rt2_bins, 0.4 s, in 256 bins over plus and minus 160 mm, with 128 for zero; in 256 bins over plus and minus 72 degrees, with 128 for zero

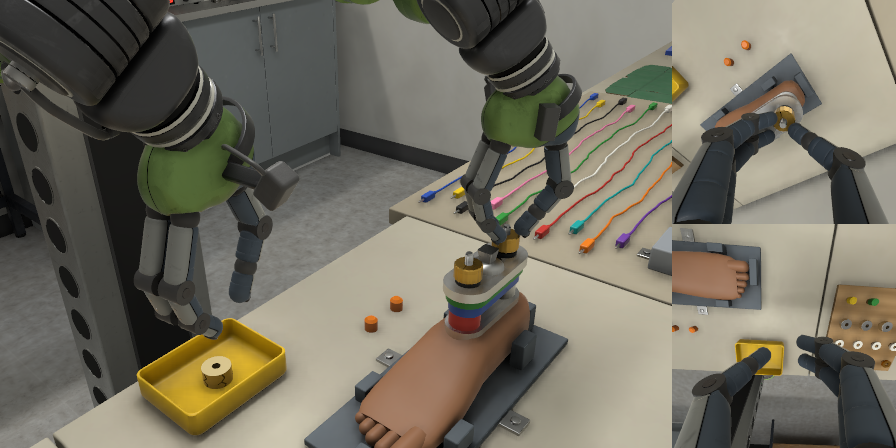R 528 -265 192, 0 0 -100, 15 -99 0, 28, tips 0 -23 146, 12 22 147, -12 23 146. L 619 37 161, -4 -6 -100, 65 76 -7, 13, tips 0 13 145, 12 -16 147, -12 -17 147. Base. Camera 866 -500 464, -60 65 -47, 75 66 -4

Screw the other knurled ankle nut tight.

0 128 128 128 128 128 128 199 128 128 128 128 128 128 128 128 128 128 127 130 129 128 54 215 128 131 128 128 127 127 128 127 128 128 128 128
